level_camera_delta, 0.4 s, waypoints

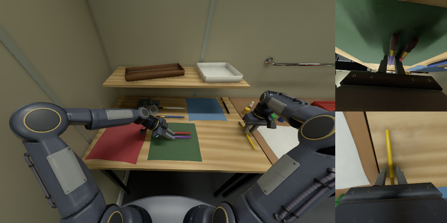R 462 515 402, 0 100 0, -100 0 5, 28. L 26 532 378, 71 71 -1, 2 0 100, 19. Base. Head 0 42. Camera 550, 0 67 74, 100 0 0

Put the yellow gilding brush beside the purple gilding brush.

R500520501500499500500 L501499500499500501500 E500500
